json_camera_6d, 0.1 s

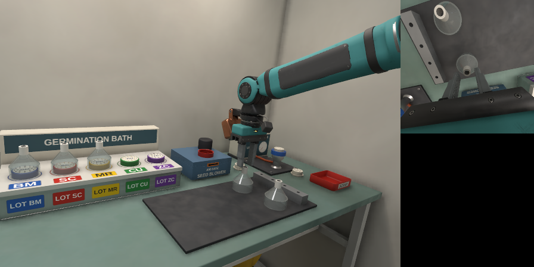R 144 91 805, -9 97 22, -83 5 -55, 34. Base. Camera 354, 9 -97 -22
{"arm": {"position": [0.144, 0.091, 0.805], "rotation": [0.545, 0.235, -0.805, -0.833, 0.048, -0.551], "gripper": 0.034}, "base": [0.000, 0.000, 0.000]}

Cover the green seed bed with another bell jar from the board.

{"arm": {"position": [0.142, 0.109, 0.810], "rotation": [0.545, 0.236, -0.805, -0.833, 0.048, -0.551], "gripper": 0.034}, "base": [0.000, 0.000, 0.000]}
